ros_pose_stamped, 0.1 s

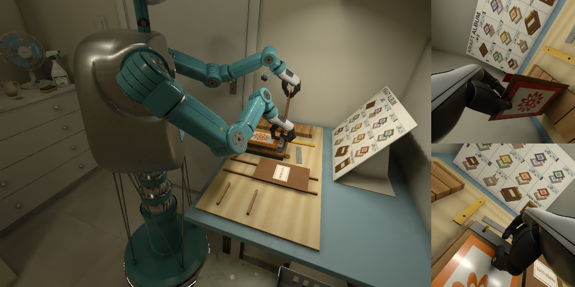R 565 -48 59, 7 8 -99, 80 -60 1, 8, tips 17 30 107, 18 63 108, 6 45 63. L 681 142 195, 26 33 -91, -81 59 -2, 0, tips 14 -41 124, 20 -53 125, 1 -53 125. Base. Camera 111 -770 540, 18 83 -52, 98 -22 -1
right_pose: {position: {x: 0.5648, y: -0.0477, z: 0.0586}, orientation: {x: -0.893, y: -0.447, z: -0.051, w: 0.018}}
right_gripper: {position: 0.0084}
right_thumb: {thumb_x: 0.0174, thumb_y: 0.0302, thumb_z: 0.1067}
right_index: {index_x: 0.0177, index_y: 0.0629, index_z: 0.1080}
right_middle: {middle_x: 0.0065, middle_y: 0.0445, middle_z: 0.0631}
left_pose: {position: {x: 0.6809, y: 0.1421, z: 0.1953}, orientation: {x: -0.442, y: 0.870, z: 0.090, w: 0.196}}
left_gripper: {position: 0.0000}
left_thumb: {thumb_x: 0.0144, thumb_y: -0.0405, thumb_z: 0.1242}
left_index: {index_x: 0.0202, index_y: -0.0531, index_z: 0.1250}
left_middle: {middle_x: 0.0007, middle_y: -0.0534, middle_z: 0.1253}
base: {forward: 0.0000, left: 0.0000, turn_left: 0.000}

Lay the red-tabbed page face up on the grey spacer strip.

right_pose: {position: {x: 0.5647, y: -0.0476, z: 0.0589}, orientation: {x: -0.893, y: -0.447, z: -0.051, w: 0.018}}
right_gripper: {position: 0.0000}
right_thumb: {thumb_x: 0.0176, thumb_y: 0.0341, thumb_z: 0.1048}
right_index: {index_x: 0.0188, index_y: 0.0586, index_z: 0.1064}
right_middle: {middle_x: 0.0065, middle_y: 0.0446, middle_z: 0.0631}
left_pose: {position: {x: 0.6808, y: 0.1420, z: 0.2019}, orientation: {x: -0.443, y: 0.870, z: 0.091, w: 0.196}}
left_gripper: {position: 0.0005}
left_thumb: {thumb_x: 0.0215, thumb_y: -0.0803, thumb_z: 0.1004}
left_index: {index_x: 0.0193, index_y: -0.0283, index_z: 0.1114}
left_middle: {middle_x: 0.0053, middle_y: -0.0387, middle_z: 0.1175}
